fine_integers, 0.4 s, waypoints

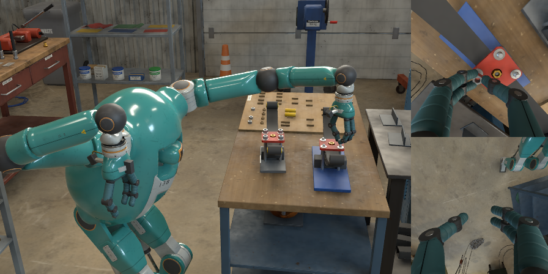R 267 -460 233, 0 0 -100, 0 100 0, 40, tips 0 -29 145, 12 28 146, -12 28 146. L 662 329 140, 0 1 -100, -85 53 1, 5, tips 0 11 145, 12 -10 146, -12 -12 146. Base. Camera 917 -1311 886, -40 82 -41, 91 42 -4
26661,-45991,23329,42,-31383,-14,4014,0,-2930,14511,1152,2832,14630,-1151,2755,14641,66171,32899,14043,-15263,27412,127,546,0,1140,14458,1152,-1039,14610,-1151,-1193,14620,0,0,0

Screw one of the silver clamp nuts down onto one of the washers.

26665,-45993,23328,43,-31383,-14,4078,0,-2934,14506,1152,2842,14624,-1151,2732,14648,66124,32903,13263,-15264,27417,124,0,0,21,13950,1152,-143,14266,-1151,-379,14311,-8,22,1
